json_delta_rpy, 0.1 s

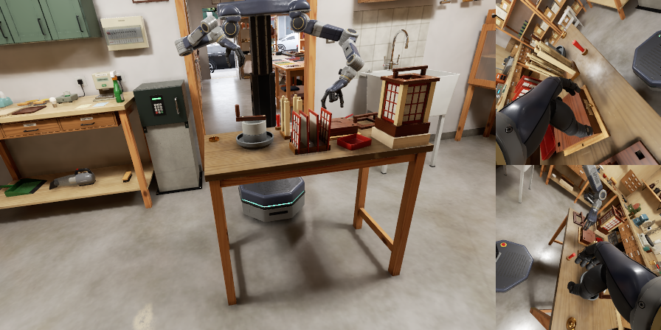R 285 -220 1149, 0 0 -100, 31 95 0, 43, tips 15 18 124, 21 76 125, 4 77 125, -12 77 122, -27 79 109. L 489 263 913, 14 1 -99, 0 100 1, 80, tips 15 1 125, 24 -94 126, 6 -95 125, -10 -40 66, -21 -39 60. Base. Camera 1877 -368 1303, -90 10 -43, 14 99 -8

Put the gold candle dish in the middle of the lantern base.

{"right": {"position": {"x": -1.0, "y": 0.3, "z": 0.3}}, "left": {"position": {"x": -0.8, "y": 0.2, "z": 0.4}, "rotation": {"roll": -0.1, "pitch": -0.2, "yaw": 0.0}}, "base": {"forward": 13.1, "left": -9.7, "turn_left": 1.1}}
